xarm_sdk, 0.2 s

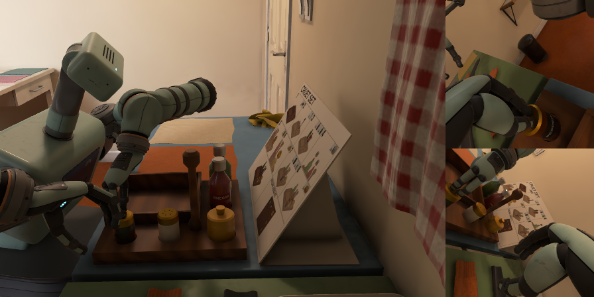R 416 -355 172, 38 14 -91, 52 79 33, 40, tips 13 13 104, 18 66 105, 4 65 105. L 363 -161 95, 1 1 -100, 14 99 1, 2, tips 13 -32 104, 18 -47 105, 3 -47 105. Base. Camera 671 -783 482, -15 92 -37, 99 15 -2
right.set_servo_cartesian([416.1, -355.4, 172.0, 159.9, 13.1, 142.0])
right.set_gripper_position(422)
right.move_thumb(12.7, 13.1, 104.3)
right.move_index(17.6, 65.9, 105.1)
right.move_middle(3.6, 65.4, 105.3)
left.set_servo_cartesian([363.0, -161.4, 95.1, 179.6, 0.3, 171.9])
left.set_gripper_position(23)
left.move_thumb(12.7, -31.9, 104.5)
left.move_index(17.7, -46.6, 105.1)
left.move_middle(3.3, -46.7, 105.0)
base.move(0.0, 0.0, 0.0)

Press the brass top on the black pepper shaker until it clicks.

right.set_servo_cartesian([416.6, -355.8, 172.5, 159.9, 13.2, 142.0])
right.set_gripper_position(420)
right.move_thumb(12.9, 13.3, 104.1)
right.move_index(17.5, 65.9, 105.1)
right.move_middle(3.6, 65.5, 105.2)
left.set_servo_cartesian([364.2, -161.1, 93.4, 179.5, 0.6, 171.8])
left.set_gripper_position(24)
left.move_thumb(13.0, -32.1, 104.6)
left.move_index(17.7, -47.1, 105.1)
left.move_middle(3.3, -46.5, 105.1)
